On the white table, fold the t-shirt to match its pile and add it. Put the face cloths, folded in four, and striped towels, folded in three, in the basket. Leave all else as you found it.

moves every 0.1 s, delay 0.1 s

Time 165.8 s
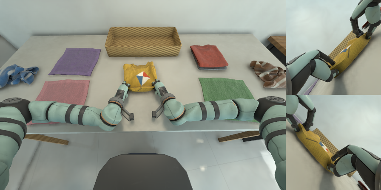C559 R514613330481576562477435573002t515534602i518549605m504547604e600577281 L479614327513576563485565425002t514465602i518451605m503451605e397579281 E500545

Rt505540470 Lm500518491
Lt506462471i498532480m500518490
Lt506461471
Rt505540469i498467480m500484491
hold
Lt506461470
R500499500t505541469 L500498500i498533480
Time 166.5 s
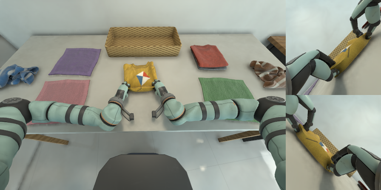C559 R514613330481576562477435573002t516534603i518549605m505547604e600577281 L479614327513576563485565425001t514465602i518451605m503451605e397579281 E500545

R500495501 L500494501
R500490501500501500500i498467479e499494504 L500490502m501518490
R500484502500502500500m500484491 L500484503499501500500i498533479
R500478503t505542468 L500477504500502500500e497482506
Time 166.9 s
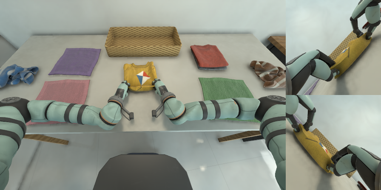C559 R514611331481576562478435573001t516533603i518549605m505546604e600575281 L479611328513577563485564425001t514465602i518451605m504451605e396576281 E500545

R500474505500502500500 L500473506500502500500e497478507
R500472506i498466479 L500472508500502500500e497478507
R500472507500502500500 L500472509500502500500e496478506
R500472508500502500500i498466478m502484491 L500472510500502500500e497479505
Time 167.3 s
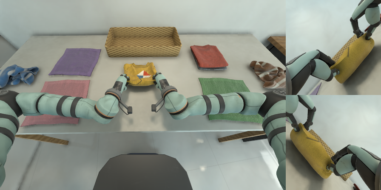C559 R514601333483576562479436574001t515533603i517549606m503546604e600571283 L479601331514577563483564425001t514465602i518451605m504452605e395569284 E500545

R500473510t506543467 L500473512e498480505
R500474511 L500474513e500481505
R500475513i498466478 L499475515m501518489e500481505
R500476515 L500476517e502482505
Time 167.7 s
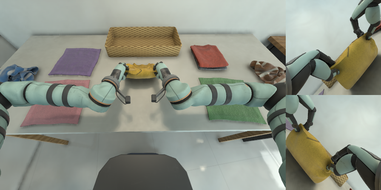C559 R514589338484577562480436574001t515533603i517548606m502545605e600563286 L479589337516577562481564425001t514465602i518451605m504452605e394558286 E500545

R500477517 L500477519
R500476518501501500500t506544467 L499476519
R500477518 L499477519
R500477518m502484490 L500477519m502518490
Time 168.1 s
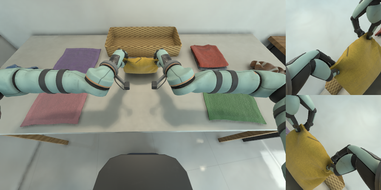C559 R514579347484576563481436574001t515533604i517548606m502545605e599556289 L479579346516577562482564425001t514465602i518451605m502452605e394551287 E500545

R500476517t506544466i498465477e497481504 L500477518e504483504
R500476516 L500476517
R500475514 L499475515t506460470
R500474513 L499475514
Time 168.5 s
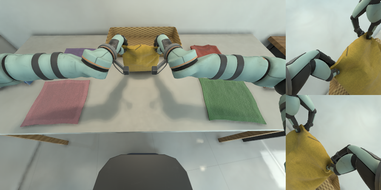C559 R514570355484576563481435574001t515533604i517548606m504545605e598548290 L479569354516577562482564425001t514465602i518451605m504452606e396544289 E500545

R500473513 L500473513
R500473512 L500473512t506460469m500519489
R501476510 L500475510e504485502
R500478508e497486502 L500478507
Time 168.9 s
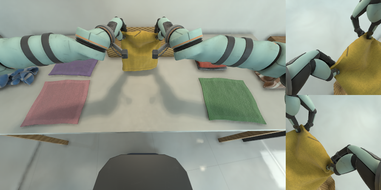C559 R514558361484576563481435574001t516533604i517548606m504545605e596542291 L479558361516577562482564425001t515465603i518451605m504452606e397537289 E500545

R500483505 L500483505
R500488502 L500488503
R500494501 L500494501
L500497499
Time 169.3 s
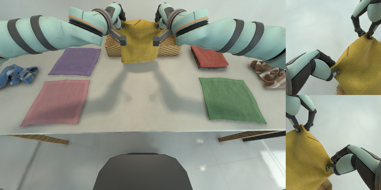C559 R514552363484576563481435574001t516533604i517548606m504545605e595538291 L479552363516577562482564425001t515465603i518451605m504452606e398534289 E500545

R500498499
hold
hold
hold
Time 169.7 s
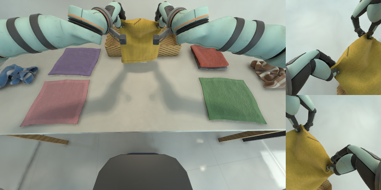C559 R514552363484576563481435574001t516533604i517548606m504545605e595538291 L479552363516577562482564426001t515465603i518451605m504452606e398534289 E500545

hold
hold
hold
hold
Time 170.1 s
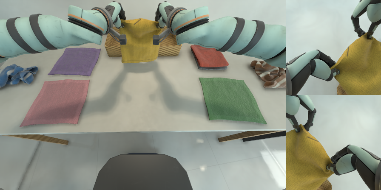C559 R514552363484576563481435574001t516533604i517548606m504545605e595538291 L479552363516577562482564426001t515465603i518451605m504452606e398534289 E500545

hold
hold
hold
hold
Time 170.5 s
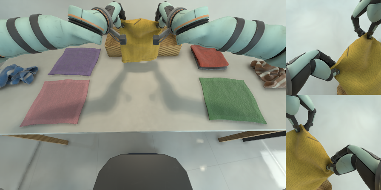C559 R514552363484576563481435574001t516533604i517548606m504545605e595538291 L479552363516577562482564426001t515465603i518451605m504452606e398534289 E500545

hold
hold
hold
hold
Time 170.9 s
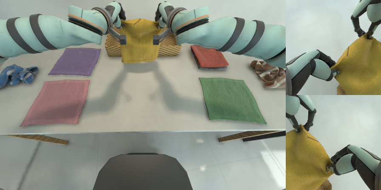C559 R514552363484576563481435574001t516533604i517548606m504545605e595538291 L479552363516577562482564426001t515465603i518451605m504452606e398534289 E500545

hold
hold
hold
hold
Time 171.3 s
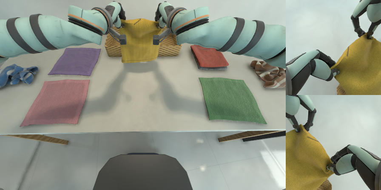C559 R514552363484576563481435574001t516533604i517548606m504545605e595538291 L479552363516577562482564426001t515465603i518451605m504452606e398534289 E500545

hold
hold
hold
hold
B500498500
